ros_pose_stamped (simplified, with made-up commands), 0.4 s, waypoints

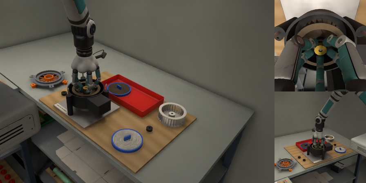R 541 152 114, 0 0 -100, -87 -50 0, 29, tips 0 -21 147, 21 -7 147, 13 18 147, -14 18 147, -22 -7 147. Base. Camera -59 -485 652, 71 46 -53, 58 -81 7
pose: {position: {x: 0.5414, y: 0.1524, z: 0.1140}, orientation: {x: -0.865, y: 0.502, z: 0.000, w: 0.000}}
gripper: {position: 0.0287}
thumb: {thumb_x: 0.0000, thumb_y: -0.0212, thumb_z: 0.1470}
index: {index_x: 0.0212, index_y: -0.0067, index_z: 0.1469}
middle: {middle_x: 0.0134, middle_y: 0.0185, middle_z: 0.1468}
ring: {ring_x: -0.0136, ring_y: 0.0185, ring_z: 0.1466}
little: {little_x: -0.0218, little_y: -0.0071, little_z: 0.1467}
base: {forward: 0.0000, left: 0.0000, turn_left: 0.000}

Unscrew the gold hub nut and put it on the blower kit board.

pose: {position: {x: 0.5414, y: 0.1524, z: 0.1142}, orientation: {x: -0.865, y: 0.502, z: 0.000, w: 0.000}}
gripper: {position: 0.0073}
thumb: {thumb_x: 0.0000, thumb_y: -0.0089, thumb_z: 0.1406}
index: {index_x: 0.0048, index_y: -0.0016, index_z: 0.1374}
middle: {middle_x: 0.0033, middle_y: 0.0039, middle_z: 0.1380}
ring: {ring_x: -0.0033, ring_y: 0.0047, ring_z: 0.1381}
little: {little_x: -0.0048, little_y: -0.0020, little_z: 0.1378}
